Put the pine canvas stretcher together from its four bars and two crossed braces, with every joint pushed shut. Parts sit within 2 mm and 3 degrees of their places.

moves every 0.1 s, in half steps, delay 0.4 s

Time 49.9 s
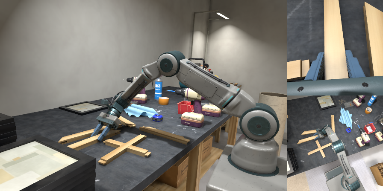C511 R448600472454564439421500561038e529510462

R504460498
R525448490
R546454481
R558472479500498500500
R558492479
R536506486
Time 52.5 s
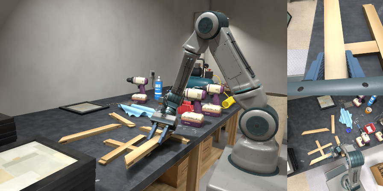C511 R518591442459564435415500553038e563474449

R502528501
hold
hold
hold
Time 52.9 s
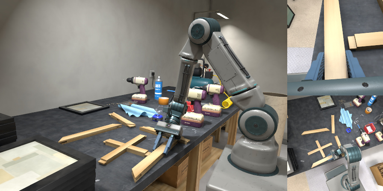C511 R520599441460564434414500551038e557479455

R498516506501496498500
R495514509501490498500
R494512513501486498500
R494510513500486500500
R491510511500490500500
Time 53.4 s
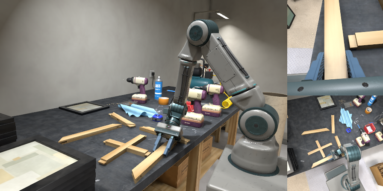C511 R520600441460563433414500551038e556480456

R489508506
R490508505
hold
R500508500
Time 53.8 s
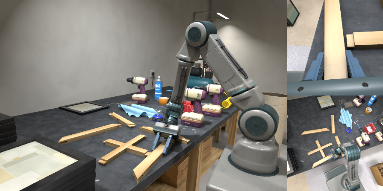C511 R519600443466563430410500544038e555481457

R501508498
R501508496
R500508494
R498508493
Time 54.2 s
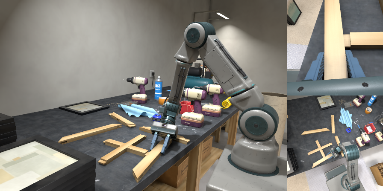C511 R518600444466563430410500543038e554482457

hold
R496508499500502500500
R493508502500504500500
R493508505500508500500
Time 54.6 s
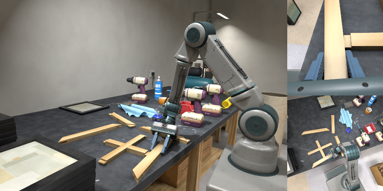C511 R518600443466563430410500543038e554481456

R496508505500510500500
R498508506500510500500
R495508506500510500500
R492508506500508500500
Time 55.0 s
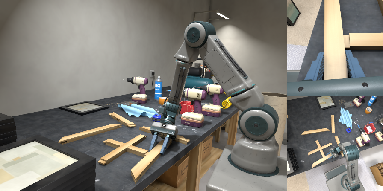C511 R516600443464563431411500546038e554481456

R490508505
hold
hold
hold
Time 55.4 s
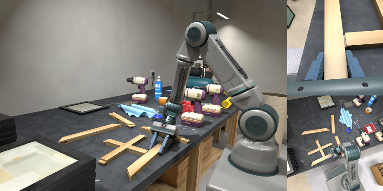C511 R515600444460563433414500552038e555481456

R500508500500500500515
hold
hold
hold
R497492500
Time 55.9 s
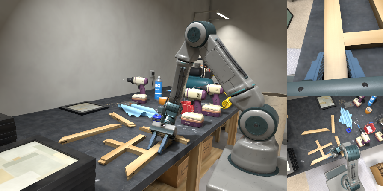C511 R515600445460563434415500552038e555481456

R493466502
R474454512500502500500
R442462524500504500500
R417476534501506498505
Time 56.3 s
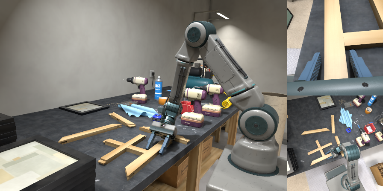C511 R515599445460563434415500552053e555480456

R406488537501508498500
R405494539503508500500e463522500
R405498539503508500500e459528501
R403498538502508501500
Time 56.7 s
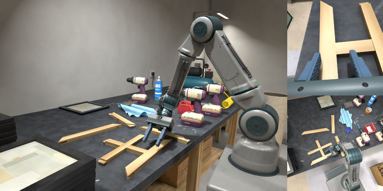C511 R506590448459563435416500554053e558477452

R405496539500508500500
R403496540501508498500
R403498540503508500500
R405498539503508500500
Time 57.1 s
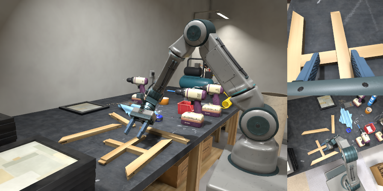C511 R486587456456565438418501558058e550483452

R405496539503508500500
R405496539502508501500
R403498538502508501500
R405498539503508500500
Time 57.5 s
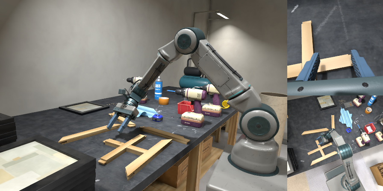C511 R465585465454566441422501562058e541491454

R409498537503508500500
R420498534
R434500527502506501500
R456504520
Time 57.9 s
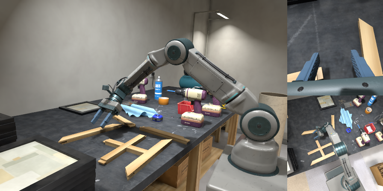C511 R445582473452567444425501566058e532503457

R481506510
R496508505
hold
hold
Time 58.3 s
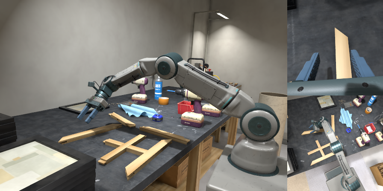C511 R429581480450568447427500569058e525516460

hold
hold
R502510501
hold
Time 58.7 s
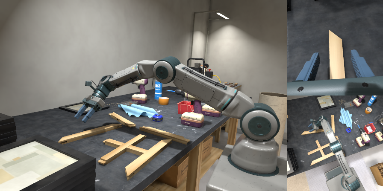C511 R428581481449568447428500569058e525516461

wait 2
R518518519
R537528540500502500500
R552534559
R558538561
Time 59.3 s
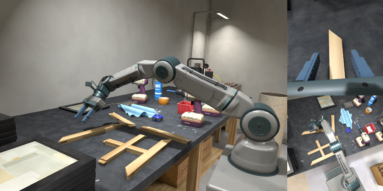C511 R428581481449568447428500569058e525516461

R555546559
R546552551
R530556532
R514558515
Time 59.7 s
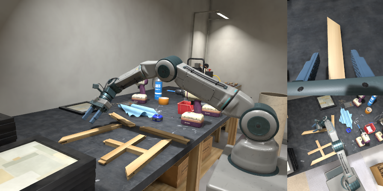C511 R438586491448568448429500570058e529515466

R505550504501502498500
R502542501
R500526500500500500500
hold
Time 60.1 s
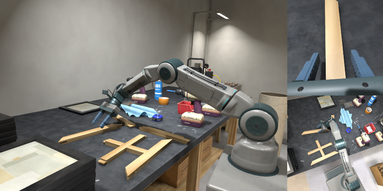C511 R445596499448568448429500570058e530520472

hold
R500506500500500500460
R500506500500500500460
R500508500500500500460
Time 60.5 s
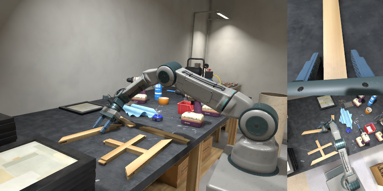C511 R445601499448568448429500570058e530522472

R500508500500500500490
R500508500500500500490
R500508500500500500490
hold
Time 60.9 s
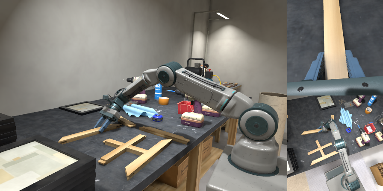C511 R445600499448568448429500570038e530522472

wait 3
R500488500
R500466500500502500500
R500450497500508500500
R500450494500514500500
R498468493500522500500
R497488492499524502500
R497502495499516502500
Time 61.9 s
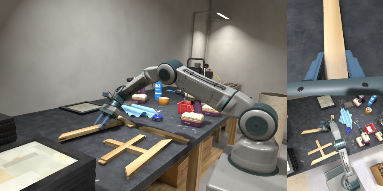C511 R445593499447568449431500572038e531517470

R498506499
hold
hold
R500506494500516500500
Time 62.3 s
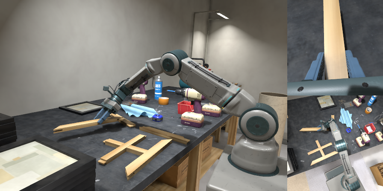C511 R444588497440568457442500581038e533508466

R498506490500532500500
R496504486500538500500
R496506489500538500500
R496508489499538502500
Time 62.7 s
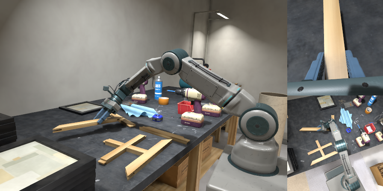C511 R444588497439568460446500584038e534506464

R496506489500538503500
R498506487502538501500
R499506489500538500500
R499506489500538500500
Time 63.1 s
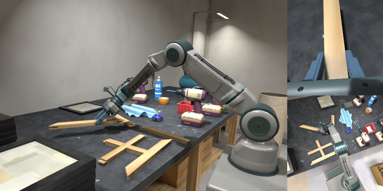C511 R443588494430568479472501596038e536497457

R499508489500538500500
R499508489500538500500
R499506489499538502500
R502506489499538502500
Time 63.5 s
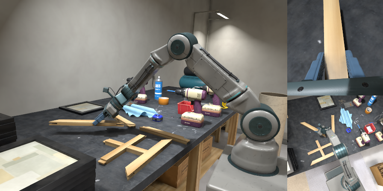C511 R442588492427568500500500600038e538491450

R503508487500536500500
R502508486500538500500
R501506487500538500500
R501506487502538501500
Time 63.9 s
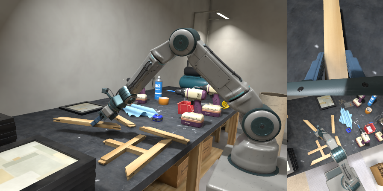C511 R442588490430568520528501596038e537489441

R501504487502538501500
R500504484500538503500
R502504486500538503500
R502506486500538500500
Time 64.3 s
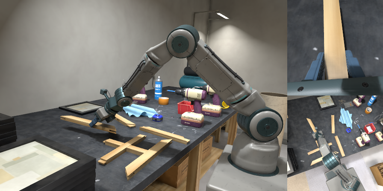C511 R443589487438569539553500585038e532491423

R502506486500538500500
R505508486502538501500
R505508486502538501500
R503506484500538500500
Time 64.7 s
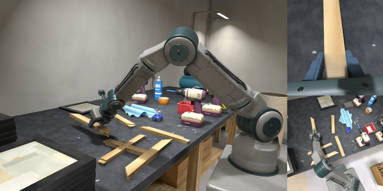C511 R444588484452568555575500566038e528496408

R505506486500538500500
R506508484500538500500
R506508481500538500500
R505508483500538500500
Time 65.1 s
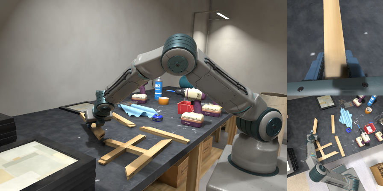C511 R444588481469568566591500542038e525503399

R506508484500538500500
R507508483500536500500
R506508481500536500500
R506508481500538500500
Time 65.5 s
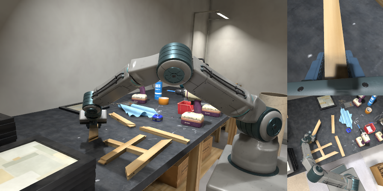C511 R446588477489568572599500515038e522510396

R507508483500538500500
R506508481500538500500
R507508480500538500500
R506518478500538500500
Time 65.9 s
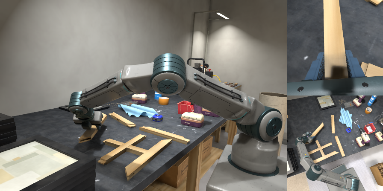C511 R447588473510568572599500486038e517518398

R506528481500536500500
R503546487500524500500
R501560493500512500500
R500556497e490540502
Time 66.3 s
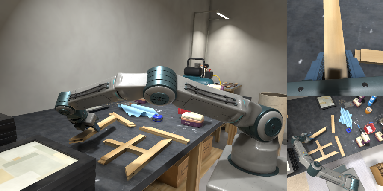C511 R448589469530568566591500459038e512528404

R500546500500502500500
R500528500
hold
hold
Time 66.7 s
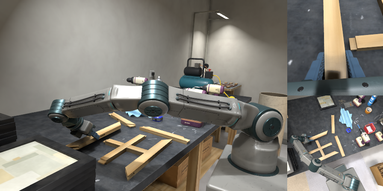C511 R449598467538568562585500448038e509538407

R505508497501494498500
R509510492500490500500
R511510488500486500500
R511510488500488500500
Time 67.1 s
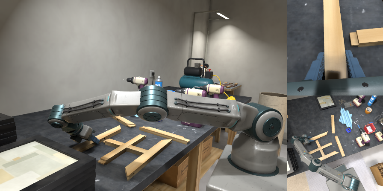C511 R449601467538568562585500448038e509540408

R511510491500492500500
R512510492
hold
hold
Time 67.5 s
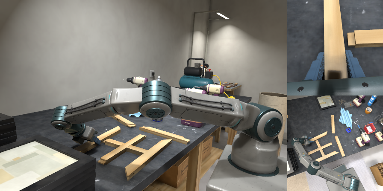C511 R451601465533568565589500455038e511534401

hold
R500508503
R500508506
R502508507
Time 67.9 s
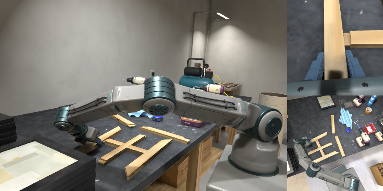C511 R452601464532568566590500457038e512532398

R502508507
hold
R504508501500502500500
R507508498500504500500
R505508497500508500500
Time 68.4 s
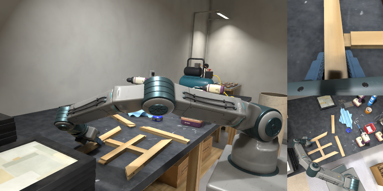C511 R452601465532568566590500456038e512532399

R504508495500510500500
R504508495500512500500
R507508495499510502500
R511508494499506502500
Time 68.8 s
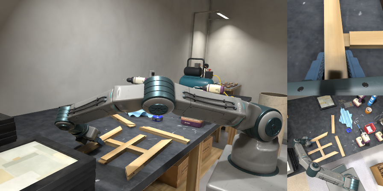C511 R453601465534568565589500454038e512532399

R515510492500504500500
hold
R504510498
hold
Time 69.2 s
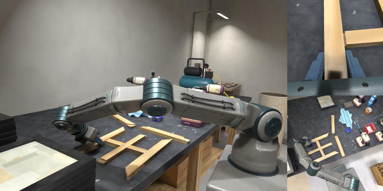C511 R455601464538568562585500448038e512533400

hold
R503510500500500500514
hold
R500508500
hold
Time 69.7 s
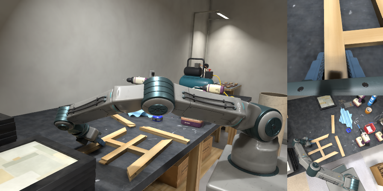C511 R456601463539568562585500447038e512532399

R500492503
R503464505500498500500
R510452516500488500500
R522462533500476500500
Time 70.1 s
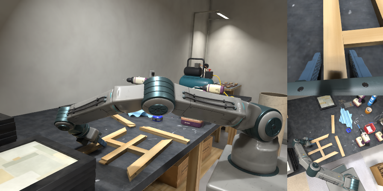C511 R456602463539568562585500447052e512532399

R531480546502468501506e535434467
R533492550502464501500
R532496549503464500500
R530498550503464500500
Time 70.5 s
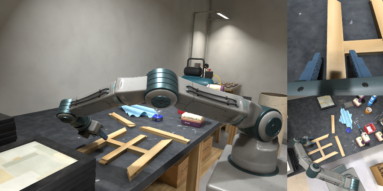C511 R458592467533568565589500455052e516522397

R532500552503464500500
R532500549503464500500
R531500546502464501500
R530498548500464500500
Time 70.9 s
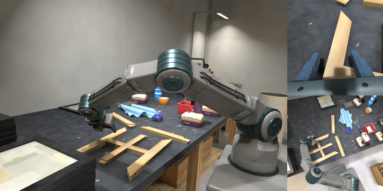C511 R465590477514567572598501480058e523510392

R532498549501464498500
R533500547503464500500
R531500546502466501500
R531500546502466501500
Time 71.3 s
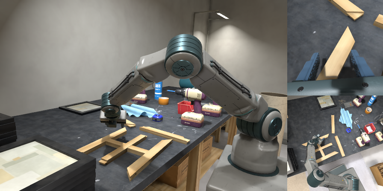C511 R472588487494567574600501507058e529500393

R531500546503464500500
R531500543503464500500
R531498543502464501500e506480542
R533498547502464501500e505478555
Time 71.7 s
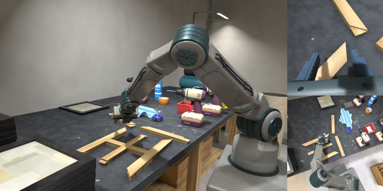C511 R478586497475566571594501533058e533495397

R534500546503464500500e504482559
R533500542501464498500e504486562
R533500542501464498500e504488568
R531500543502466501500
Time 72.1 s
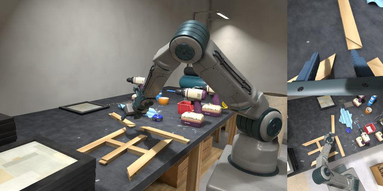C511 R485584507456565562582501557058e534491405

R525502532502474501500
R512504513
R502506501
hold
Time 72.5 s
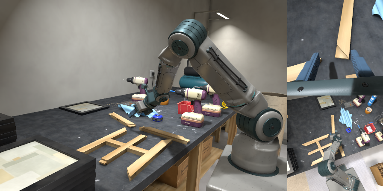C511 R492582515442564550565500576058e534489419

hold
B496500500
B485500500
B469500500
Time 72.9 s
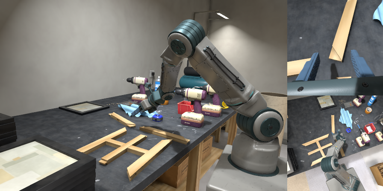C511 R493582517439564547560500580058e535488422

B455500500
B447500500
B445500500
B449500500
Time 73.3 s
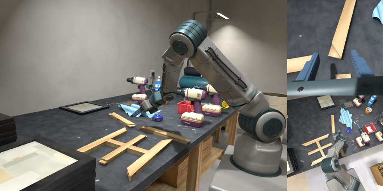C511 R498582514439564547561500580058e540488419

B459500500
B473500500
hold
hold
